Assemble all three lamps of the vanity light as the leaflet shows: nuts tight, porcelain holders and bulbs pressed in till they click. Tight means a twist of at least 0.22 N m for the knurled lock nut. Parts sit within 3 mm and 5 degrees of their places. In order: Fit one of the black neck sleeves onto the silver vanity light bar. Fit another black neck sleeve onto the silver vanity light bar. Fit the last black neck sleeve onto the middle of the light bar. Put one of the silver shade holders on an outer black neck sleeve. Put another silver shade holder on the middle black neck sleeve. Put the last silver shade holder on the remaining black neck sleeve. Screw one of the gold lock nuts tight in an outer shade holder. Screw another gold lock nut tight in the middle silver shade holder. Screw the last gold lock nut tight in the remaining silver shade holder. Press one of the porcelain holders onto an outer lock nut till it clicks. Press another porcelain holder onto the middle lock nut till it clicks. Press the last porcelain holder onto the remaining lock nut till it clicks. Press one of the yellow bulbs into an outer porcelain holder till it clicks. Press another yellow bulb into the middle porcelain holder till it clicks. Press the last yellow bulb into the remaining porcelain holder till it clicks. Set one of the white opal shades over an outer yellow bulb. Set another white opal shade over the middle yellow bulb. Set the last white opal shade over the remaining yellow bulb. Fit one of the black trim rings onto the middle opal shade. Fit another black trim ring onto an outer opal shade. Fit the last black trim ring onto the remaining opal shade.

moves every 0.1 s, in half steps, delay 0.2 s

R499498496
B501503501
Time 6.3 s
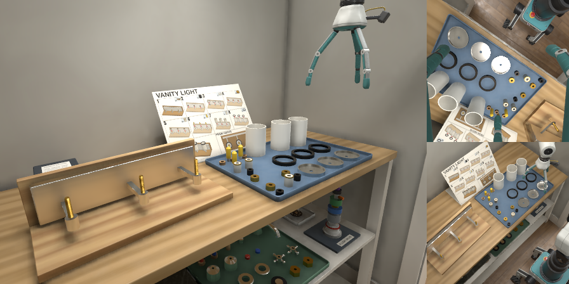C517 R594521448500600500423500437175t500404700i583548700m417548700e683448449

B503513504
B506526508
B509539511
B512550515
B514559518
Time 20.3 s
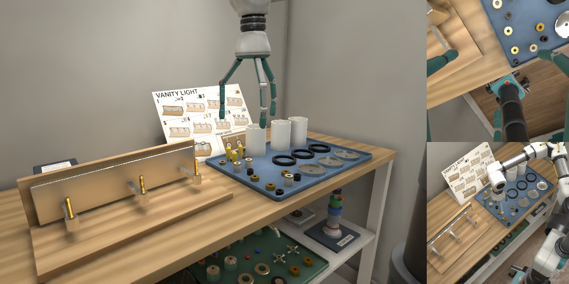C517 R523539419500600500592500460142t500423700i567539700m433539700e605449446

R506548550500532500500t500511500i491494500m509494500
R504550548502532502500t500511500i491494500m510494500
R506552548502530500500t500511500i490494500m510495500
R506552548502528502500t500511500i490495500m510494500
R506554546500528500500t500511500i490495500m510494500e508514499
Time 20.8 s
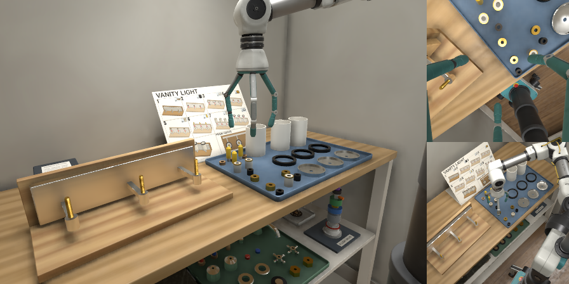C517 R524549429500600500580500441107t500441700i553530700m448530700e607453446

R506554546500528500500t500512500i490494500m510494500
R505554544500528500500t500512500i490494500m510494500
R505554542502528500500t500512500i490494500m510494500
R505556542502528502500t500512500i489494500m511494500
R505558540502528502500t500512500i489494500m511494500
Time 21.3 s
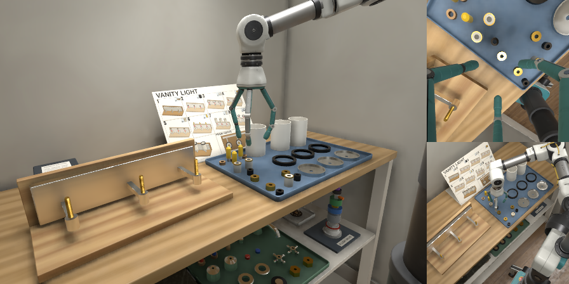C517 R525560438501600499568499427071t500459700i537521700m463521700e607456445

R504560538502528502500t500512500i489494500m511494500
R504560536500530500500t500506500i495497500m505497500
R503562532500530500500t500504500i495497500m505497500
R502562526500530500500t500504499i496497499m504497499
R503558518502526500500t500509498i490494497m510494497
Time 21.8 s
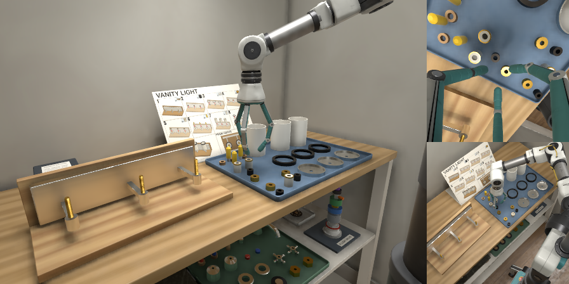C517 R526572446500600499552499415042t500474700i525514700m476514700e606461445

R502550510502520500500t500499500i499499500m501500500
R500534502t500497501
R500518498t500495501
hold
Rm499500500
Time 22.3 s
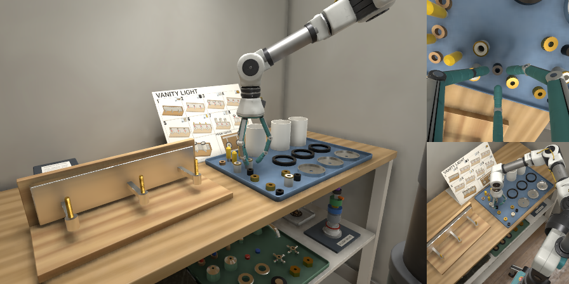C517 R526581449501600500541500409036t500475700i521512700m479512700e604465445

hold
hold
R502516498
R502534498500500502500
R502548498
R502548498
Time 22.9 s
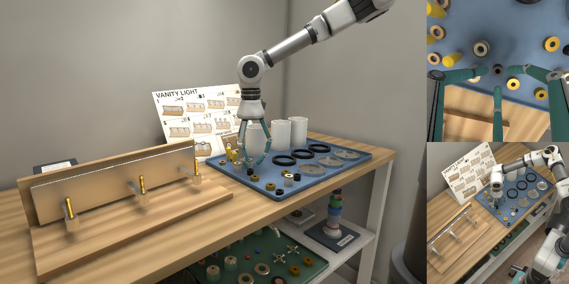C517 R526583449500600500541500409037t500475699i521512700m479512700e603466445

R502534498
hold
hold
hold
hold
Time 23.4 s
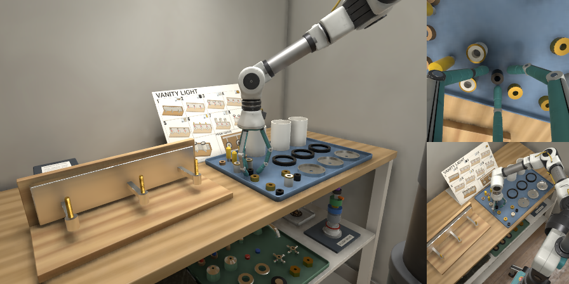C517 R526590449500600500541500409037t500475699i521512700m479512700e602470444

Rt500503500i497499500m503499500
Rt500505500i495498500m505498500
Rt500505500i495497500
Rt500505500i496497500m504497500
Rt500505500i496497500m504497500
Rt500505500i495497500m504497500
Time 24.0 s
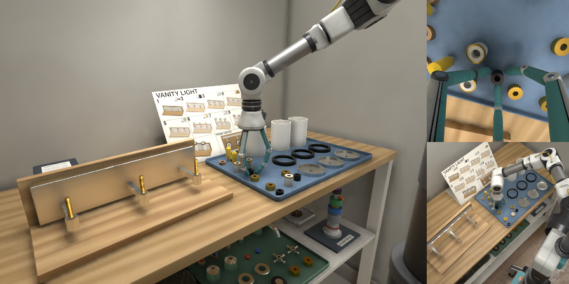C517 R526590449500600500541500409026t500481699i516509700m483510700e602470444

Rt500505500i495498500m504497500
Rt500501500i499500500m501500500
Rt500506498i492495497m508495497
Rt500512495i485491493m516491493
R499494496t500517493i479487490m522487490
R497476496500498500500t500516494
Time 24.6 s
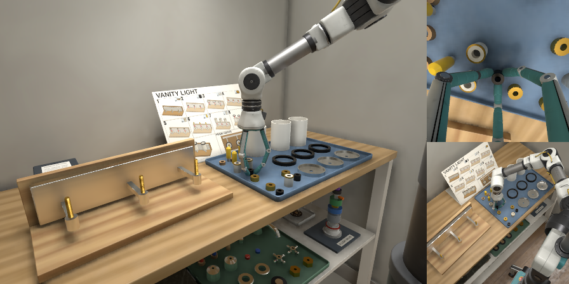C517 R526590449500600500541500409017t500486699i513507699m487508699e602470444

R495454493500494500500e507474505
R483422483500484500500
R466400469500474500500
R443390451500466498500
R426392437500462498500
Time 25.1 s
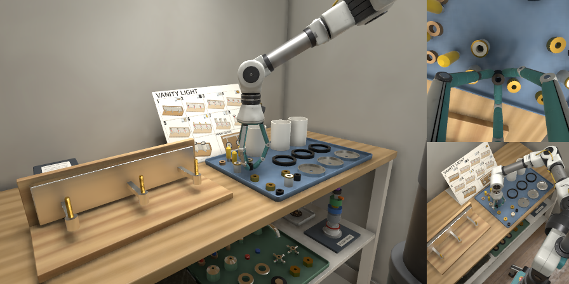C517 R524581448499600500547500412016t500486698i512507699m487508699e602465445

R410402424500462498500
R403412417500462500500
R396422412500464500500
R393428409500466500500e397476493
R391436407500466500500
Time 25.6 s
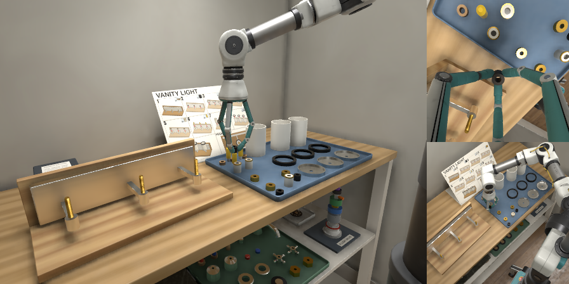C517 R508563434500600500567500426016t500486698i512507699m487508699e591459446

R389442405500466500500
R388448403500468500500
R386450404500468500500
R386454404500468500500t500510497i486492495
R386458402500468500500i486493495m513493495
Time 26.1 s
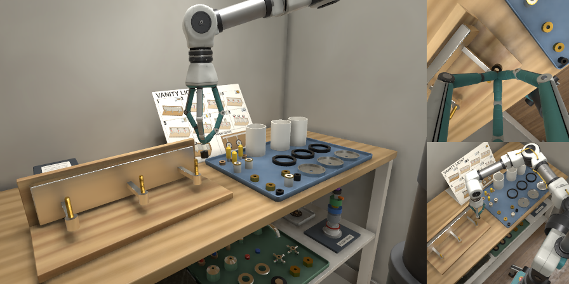C517 R486552417500600500582500443000t500494696i504501696m496502696e568456442

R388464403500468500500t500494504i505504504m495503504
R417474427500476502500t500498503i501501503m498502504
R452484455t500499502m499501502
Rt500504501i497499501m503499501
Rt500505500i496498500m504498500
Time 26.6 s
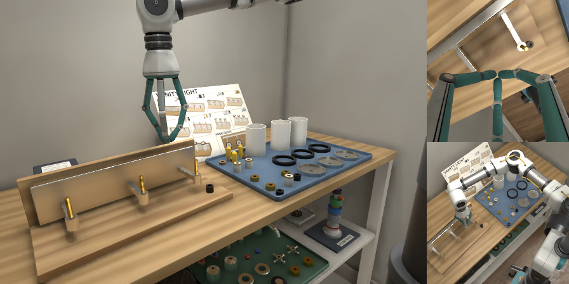C517 R467546401501600500591499459003t500491699i506503699m493504699e548455434

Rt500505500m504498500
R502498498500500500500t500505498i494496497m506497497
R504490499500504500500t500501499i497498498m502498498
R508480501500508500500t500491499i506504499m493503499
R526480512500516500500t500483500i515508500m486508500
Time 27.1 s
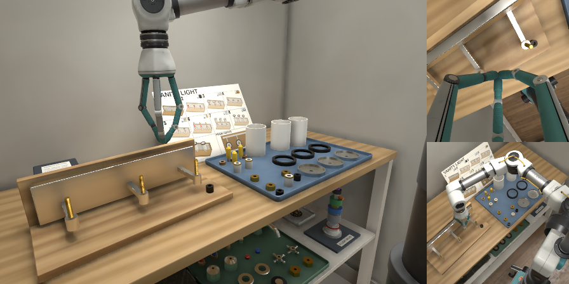C517 R467546401500600500591500459000t500494700i505503700m495503700e548455434

R550490522500524500500t500483500i516509500m485509500
R575514536500532500500
R593540543500536500500
R597564546500536498500
R595582545500534498500
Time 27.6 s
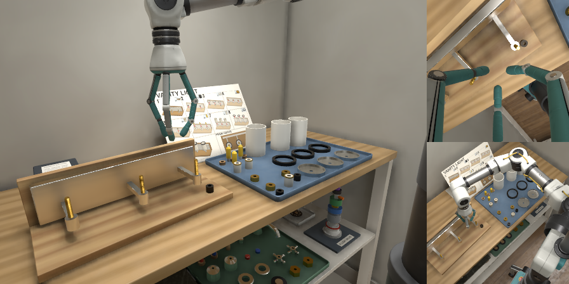C517 R477546406499600500584500445036t500475700i521512699m479512699e558454438

R584598541500532498500
R570610531500530500500
R548612520500524500500
R530606511502516500500e513548496
R513588504
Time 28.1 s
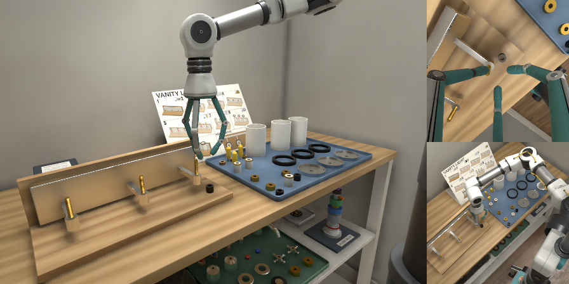C517 R492564414500600499570500429036t500475700i522512699m479512699e571463442

R504568499
R501544496
hold
hold
hold
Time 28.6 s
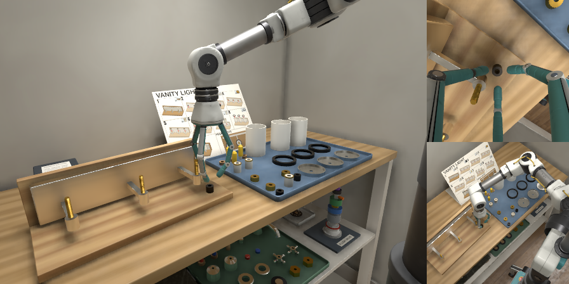C517 R494578415500600500568500426036t500475700i522512699m479512699e570469441

hold
R499518496
R497538494
R497550494
R497548496
R499534496
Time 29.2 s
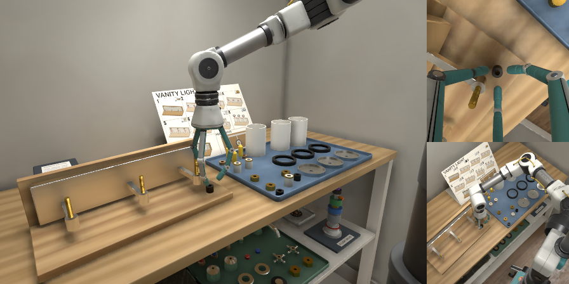C517 R494581414500600500568500426036t500475700i522512699m479512699e569471440

hold
hold
hold
hold
hold
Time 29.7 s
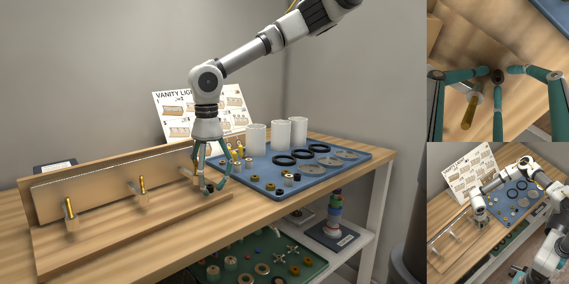C517 R493587414500600500568500426036t500475700i522512699m479512699e569474439

hold
hold
R502498498
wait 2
Rt500505500i496498500m504498500
R500498498
Rt500505500i496498500
Rt500505500i496498500m504498500
Rt500505500i496498500m504498500
Rt500505500i496498500
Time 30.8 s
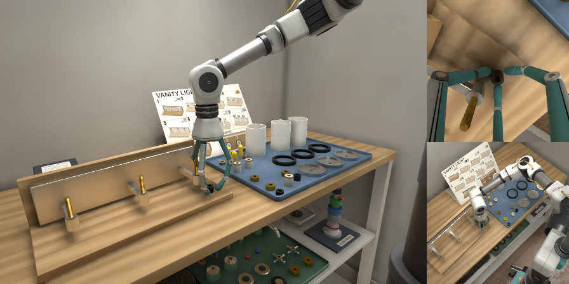C517 R493587414500600500568500426027t500481700i518510699m482510699e569474439

Rt500505500i496498500m504498500
Rt500501500i500499500m504498500
Rt500503499i496497499m504497499
Rt500509496i488493495m511493495
Rt500516494i480489492m518489492
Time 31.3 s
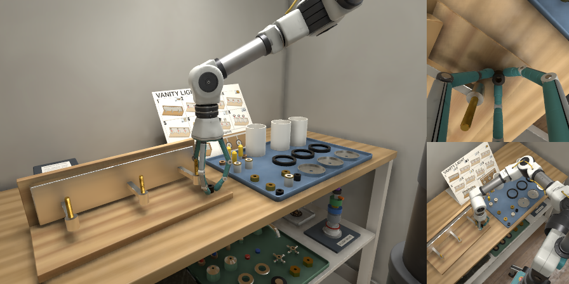C517 R493587414500600500568500426019t500485700i515508700m486509700e569474439

Rt500517494i479488491m519488492
R500486498
R500466498m519488492
R500436498
R500406498
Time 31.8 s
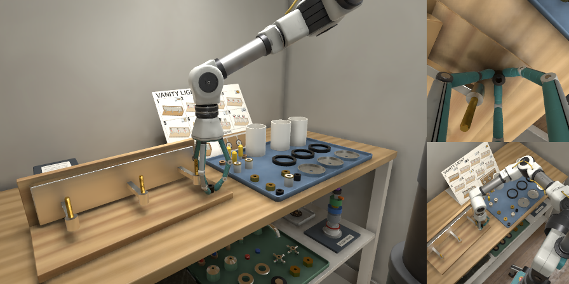C517 R493586414500600500568500426016t500487699i513508699m487508699e569473439

R500390498500498500500
R502392498500494500500e517446515
R499408496500484498500e512452512
R493428495500472498500e503460508
R489444496500460498500e499470504
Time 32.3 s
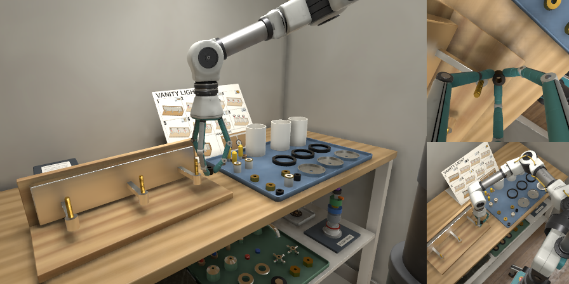C517 R493569415499600500569500427016t500487699i513508699m487508699e572464442

R485456496500452500500e494480501
R483464497500448500500e490480500
R483472497500448500500e492488499
R481476497500448500500e487488498
R479480495500448500500
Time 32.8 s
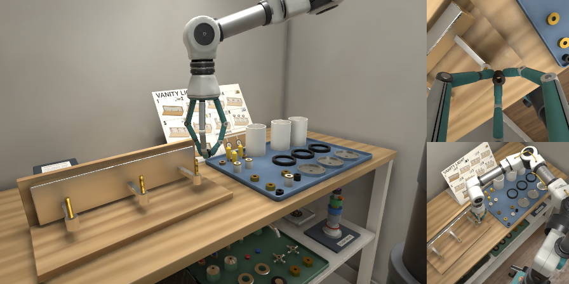C517 R491560414500600500586500449016t500487699i513508699m487508699e571459442

R479482495500448500500
R479486495500448500500
R481490497500448500500
R483492495500448500500
R485496494500450500500t500514495i479489491m519488491
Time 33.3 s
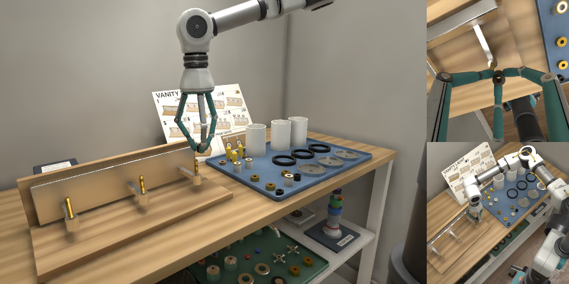C517 R487557414500600500598500481016t500487699i513508699m487508699e567458442

R489500496500454500500
R493510497500464502500
R497522496
R499524496
R500518498
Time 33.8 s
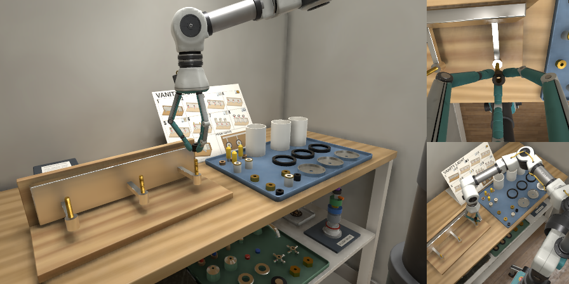C517 R485557414500600500599500512016t500487699i513508699m487508699e566458441

hold
hold
hold
hold
R499500496
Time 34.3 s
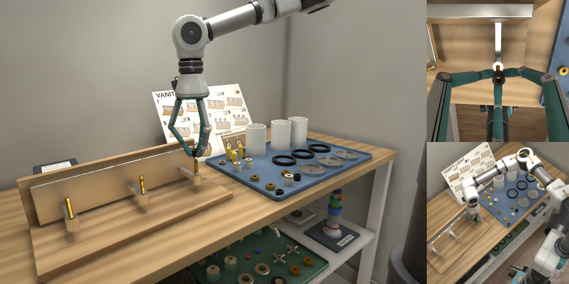C517 R485560414499600500599501514016t500487699i513508699m487508699e565460441

R499504494
R499512494
R499518496
R499516496
hold
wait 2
